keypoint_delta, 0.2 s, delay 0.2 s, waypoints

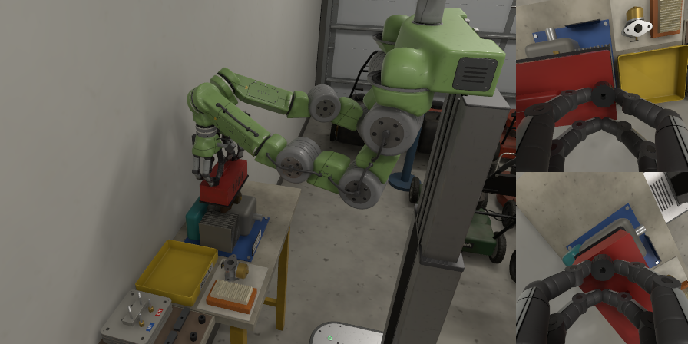R -96 639 1167, 0 100 0, 67 0 -75, 18, tips 18 -16 146, 18 18 146, -18 5 142, -18 -6 142. L -145 639 1032, 0 100 0, -44 0 -90, 18, tips 18 18 147, 18 -16 146, -18 -5 142, -18 6 142. Base. Camera 1771, 0 51 86, 100 0 0

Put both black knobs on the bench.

R514498491501500472499500532t500517492i500476489m500487493r500513493 L502500482528500513472500487t501481492i500523489m500512493r500488493 B500500500
